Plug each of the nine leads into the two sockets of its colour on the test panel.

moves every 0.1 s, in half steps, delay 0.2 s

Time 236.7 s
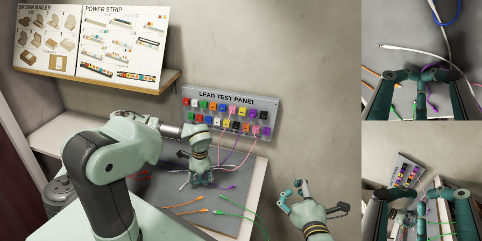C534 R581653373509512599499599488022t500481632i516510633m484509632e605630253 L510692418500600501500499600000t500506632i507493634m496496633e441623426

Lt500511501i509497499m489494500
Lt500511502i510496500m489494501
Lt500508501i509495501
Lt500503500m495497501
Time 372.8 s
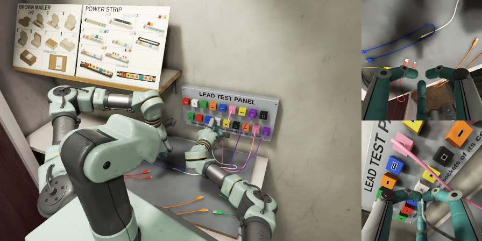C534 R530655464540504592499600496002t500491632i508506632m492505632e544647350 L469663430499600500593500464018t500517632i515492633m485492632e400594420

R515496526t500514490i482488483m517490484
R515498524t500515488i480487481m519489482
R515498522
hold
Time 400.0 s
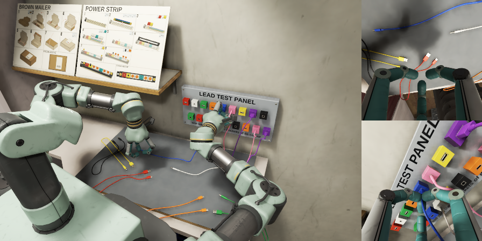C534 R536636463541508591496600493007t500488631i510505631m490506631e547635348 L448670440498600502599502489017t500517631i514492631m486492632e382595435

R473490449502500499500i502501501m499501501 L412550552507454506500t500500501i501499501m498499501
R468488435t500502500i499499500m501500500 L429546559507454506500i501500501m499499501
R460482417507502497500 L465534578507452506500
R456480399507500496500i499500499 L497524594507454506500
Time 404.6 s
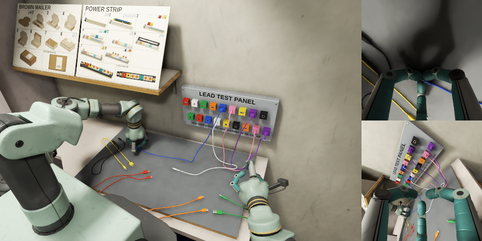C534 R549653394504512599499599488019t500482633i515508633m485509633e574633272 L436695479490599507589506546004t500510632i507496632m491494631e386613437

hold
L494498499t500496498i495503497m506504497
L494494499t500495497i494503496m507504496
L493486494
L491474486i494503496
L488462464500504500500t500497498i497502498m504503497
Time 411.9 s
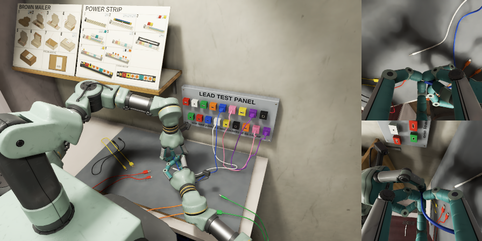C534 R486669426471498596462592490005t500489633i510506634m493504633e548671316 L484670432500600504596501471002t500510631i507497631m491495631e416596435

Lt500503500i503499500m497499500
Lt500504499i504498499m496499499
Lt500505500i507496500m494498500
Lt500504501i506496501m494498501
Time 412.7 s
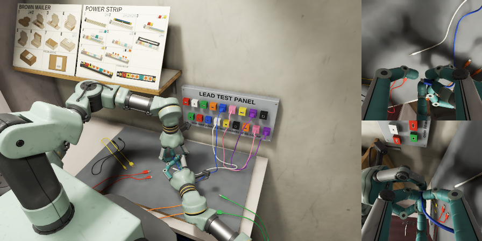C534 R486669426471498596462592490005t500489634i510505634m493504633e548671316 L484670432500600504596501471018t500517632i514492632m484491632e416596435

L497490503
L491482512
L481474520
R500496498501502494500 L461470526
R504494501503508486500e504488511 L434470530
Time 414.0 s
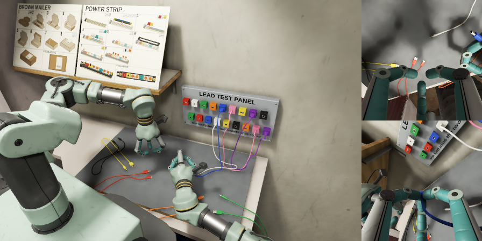C534 R492665429493499600505600502005t500489634i510505634m493504633e548665325 L462663436500600501596500471020t500517632i515491632m484491632e391592436

R547466529479556397500t500512491i483491486m514492488
R546468539476550410500t500511492i485492488m512492489
R549472554479540431500
R551478571484528453500t500510493i486492489m512493490 L501496496
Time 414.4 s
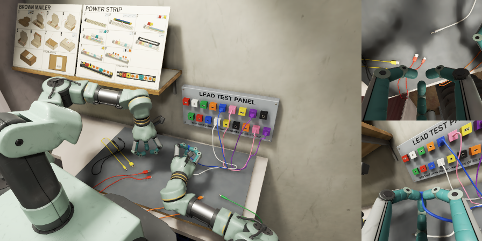C534 R501659434527497596565574484005t500489634i510505634m493504633e542662336 L459663434500600500596500471020t500517632i515491632m484491632e390592436

R552484586490516473500
R550488596
R547490591t500511492i485492488
R541492579t500512491i483491486m514492488
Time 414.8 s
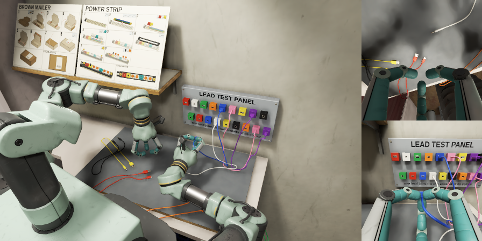C534 R509656445543495590580548465005t500489634i510505634m493504633e537656345 L459663434500600500596500471020t500517632i515491632m484491632e390592436

R531494561500500500500t500513490i482490484m515491486
R522496540t500514490i481490484m516490486
R512496521t500512491i483491486m514491488
Rt500510492i485492488m512493490
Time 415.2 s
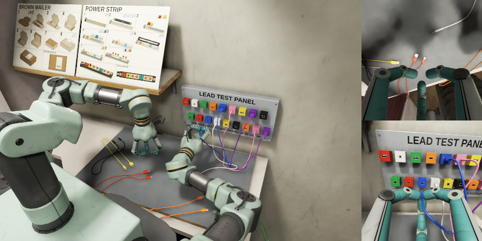C534 R516655459544495590581546463005t500489634i510505634m493504633e535649352 L459663434500600500596500471020t500517632i515491632m484491632e390592436

R502496500
hold
Rt500510493
hold
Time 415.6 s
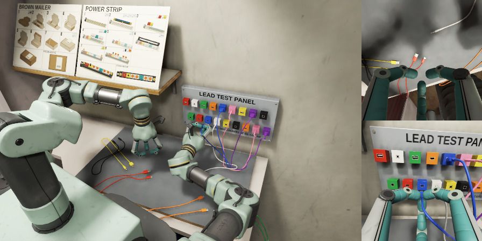C534 R517655462544495590581546463004t500489634i510505634m493504633e534647353 L459663434500600500596500471020t500517632i515491632m484491632e390592436

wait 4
R501498494
hold
hold
R501496496
hold
R500496498
R503496503504500501500
R506498510508500500500
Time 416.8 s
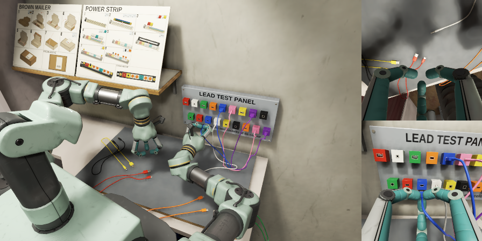C534 R517655462544495590581546463004t500489634i510505634m493504633e534647353 L459663434500600500596500471020t500517632i515491632m484491632e390592436

R512498517513500499500
R515500524516500500500
R515498524515500499500
R512498521512500501500
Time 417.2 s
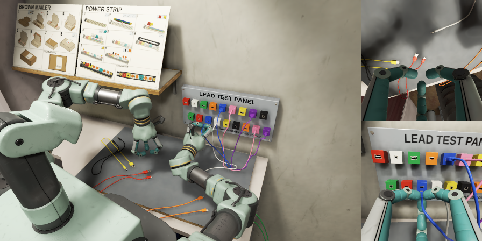C534 R518655463544492590581547465004t500489634i510505634m493504633e533647354 L459663434500600500596500471020t500517632i515491632m484491632e390592436

R511498515
R508496510
R504496507
R503496505
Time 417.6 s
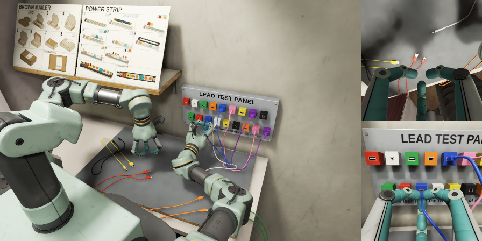C534 R521655468544485589581550468004t500489634i510505634m493504633e530648355 L459663434500600500596500471020t500517632i515491632m484491632e390592436

Rt500511492m513492489
Rt500512491i483491486m514491488
Rt500513490i482490484m515491486
Rt500514490i481489484m516490486
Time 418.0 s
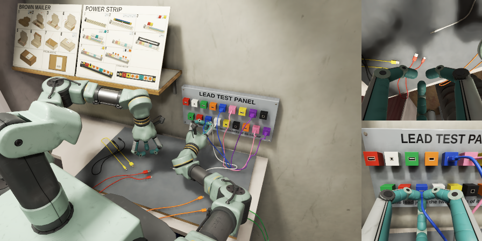C534 R521655468544485589581550468004t500489634i510505634m493504633e529647356 L459663434500600500596500471020t500517632i515491632m484491632e390592436

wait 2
R505498503t500519485i475486476m522487478
R508498508t500520483i474485473m523486475
R511498513t500520482i473485472m524486474
R514498520
R513498522
R513498522
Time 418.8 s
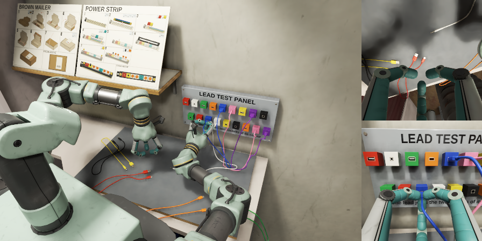C534 R521655468544485589581550469005t500489634i510505634m493504633e529647357 L459663434500600500596500471020t500517632i515491632m484491632e390592436

hold
hold
hold
hold
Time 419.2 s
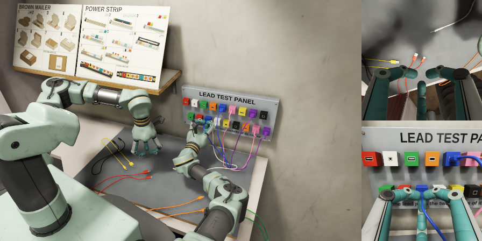C534 R521655470544485589581550469005t500489633i510506634m493505632e527647357 L459663433500600500596500471020t500517632i515491632m484491632e390592436

R508498508
R504498501t500516488i478488481m519488483e503492503
R504498499t500506496i491495495m507496495
Rt500499500i500501500m500501500
Rt500498500i502501500m498501500
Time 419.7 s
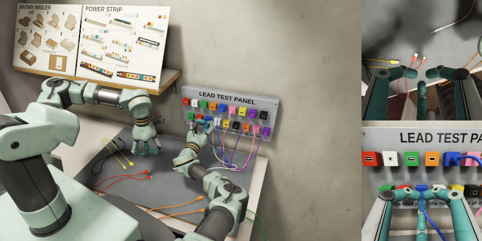C534 R521655470544485589581550469005t500489633i510506634m493504632e528647357 L459663434500600500596500471020t500517632i515491632m484491632e390592436

Rt500496500i503502500m497502500
Rt500495500i504503501m496502500
Rt500493500i506504500m493504500
Rt500496499i504502499
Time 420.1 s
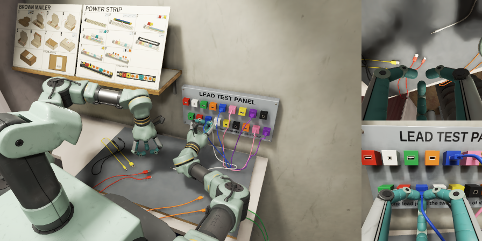C534 R522655470544485589581550468008t500487633i512506634m492505632e529646357 L459663434500600500596500471020t500517632i515491632m484491632e390592436

Ri502501499
Rt500501499i500500499
Rt500501500m499500500
R498498491
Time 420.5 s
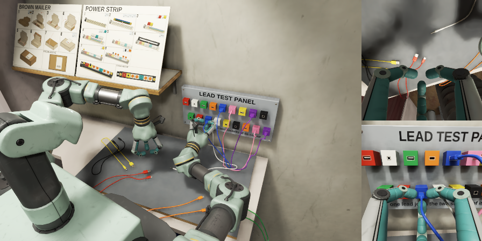C534 R522655470544485589581550468021t500481633i516509633m486509632e529646357 L459663434500600500596500471020t500517632i515491632m484491632e390592436

R495498487
R489500475
R486500464
R480500452503500505500
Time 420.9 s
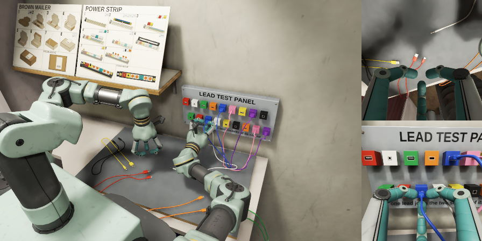C534 R522655470544485589581550468020t500482633i516509633m485509632e529646357 L459663434500600500596500471020t500517632i515491632m484491632e390592436

R476498443507498516500
R473492440513496534500
R475486439517496551500
R473480440522494565500
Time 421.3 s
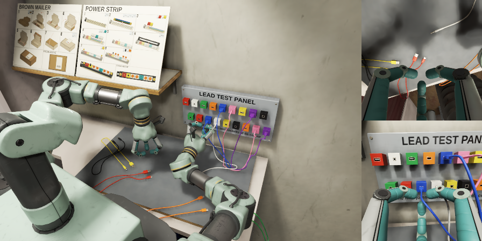C534 R518656462544486589579554470020t500482633i516509633m485509632e532649354 L459663434500600500596500471020t500517632i515491632m484491632e390592436

R475478441524494573500
R474476443527492578500
R477478441527494578500e492552465
R479478442527494578500
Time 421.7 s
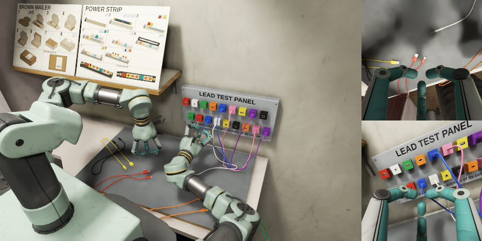C534 R514653453545492589556580479020t500482633i516509633m485509632e533657348 L459663434500600500596500471020t500517632i515491632m484491632e390592436

R483480439526492576500i499500500 L501498496500498500500
R502482429520488564500 L507500496500494500500t500498499i497502498m503502498
R526488416513484550500 L518504494500484500500t500499500i499501500m501501500
R558494399505480532500 L537514490500468500500t500498499i498501499m502501499
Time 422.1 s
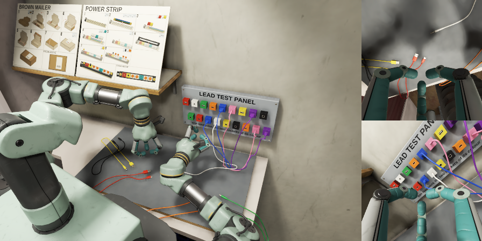C534 R511651444543499590517598493020t500482633i516509633m485509632e532666342 L459663434500600500596500471019t500517632i515491632m484491632e390592436

R579500387498476518500 L557524486500450500500t500496498i495502497m505503497
R596502378494474507500 L572534484500434500500t500500501i500500501m500500501e575526505
R601502375491472502500 L578540483500426500500
R601502375491472502500 L572546492500422500500
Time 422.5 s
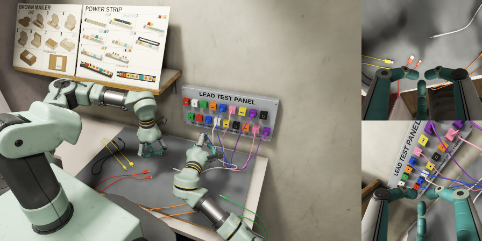C534 R519650429533504594499600497020t500482633i515509632m485509632e543669327 L465666433500600500599500489011t500514631i512493630m488493630e394594436

R599502375491472502500 L559554503500422500500
R596502378491472502500 L543562518502428500500
R593504384491474502500 L529566527502438500500
R575502405494478501500 L518558527502456499500
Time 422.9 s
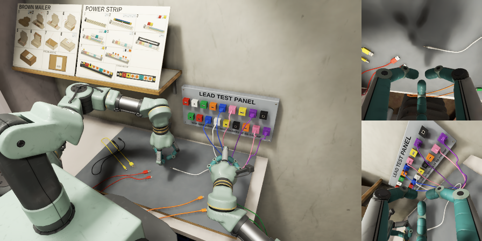C534 R533651412520508598499600492020t500482633i515509632m485509632e563658300 L475673432499600499597501526016t500516633i514492632m486492632e406599437

R555502429496484501500 L510544521500472498500
R530500458 L505524513
hold
hold
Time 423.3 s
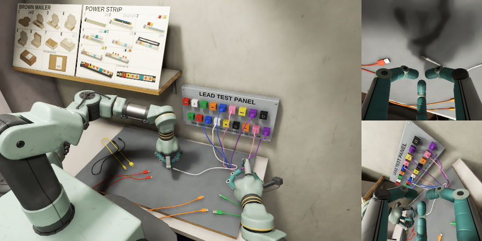C534 R547652395507512599499599488020t500482633i515509632m485509632e571644274 L479683436500600500585501553016t500516633i514492632m486492632e411607437

hold
hold
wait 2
L496498499
R496498501
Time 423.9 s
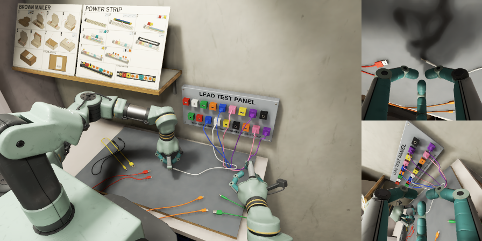C534 R548653394506512599499599488020t500482633i515509632m485509632e571642270 L480684437500600500584500554016t500516633i514492632m486492632e411608437

R495498503
hold
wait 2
L498496500
hold
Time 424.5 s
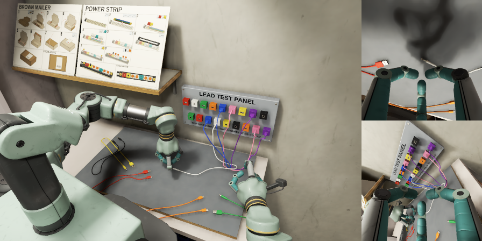C534 R548653394506512599499599488020t500482633i515509632m485509632e571642271 L479684437500600500584500554016t500516633i514492632m486492632e411608437

L497502503500498500500
L498514510
L498530516500496500500
L498546524500494500500
L499552522
L496550518
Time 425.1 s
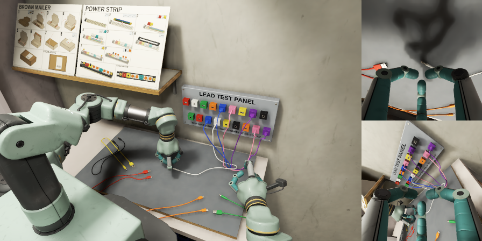C534 R548653394506512599499599488020t500482633i515509632m485509632e571642271 L479687439500600500583500555016t500516633i514492632m486492632e411609437

L498538510500498498500
L497524503
L498512500
hold
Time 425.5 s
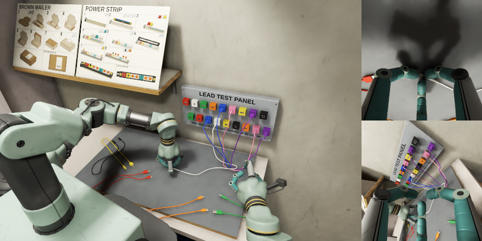C534 R548653394506512599499599488020t500482633i515509632m485509632e571642271 L479695442500600499582501557016t500516633i514492632m486492632e412615437

Lt500501500
Li501499500
Lt500496500i496502500m504502500
hold
Lt500496501
